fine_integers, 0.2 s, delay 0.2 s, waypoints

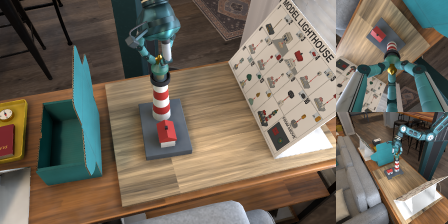R 157 -502 277, 0 2 -100, -66 75 1, 16, tips 0 -16 152, 14 8 152, -15 9 152. Base. Camera 343 -1026 792, -18 57 -80, 96 29 -1
15651,-50214,27656,-11144,29329,245,1618,0,-1579,15209,1404,811,15204,-1487,859,15163,0,0,0

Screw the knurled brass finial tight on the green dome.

15673,-50157,27713,-5415,30971,92,188,0,-778,14828,360,243,14619,-664,374,14730,-11,1,-5
